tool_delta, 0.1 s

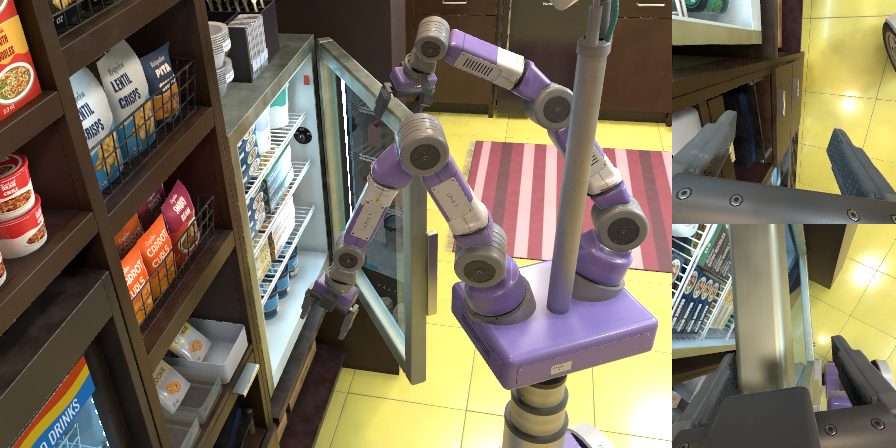R 101 710 1562, -31 87 37, 90 14 42, 94. L -99 1116 1292, -32 95 6, 86 32 -40, 92. Camera 1437, -3 55 84, 100 6 0

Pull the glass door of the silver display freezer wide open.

R509554501502486487500 L526482544503503484500
